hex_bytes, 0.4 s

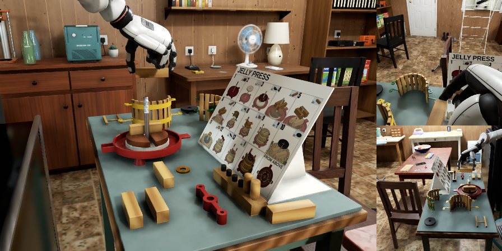R -112 132 990, -8 84 53, 99 -1 17, 68, tips 21 4 177, 21 124 178, 9 64 89, -14 60 80, -31 60 72. Base. Camera 414, 0 31 95, 100 0 0

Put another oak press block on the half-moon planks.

41173488692C7FF61C9B8800800800800800800800800800800800800800800800800800800
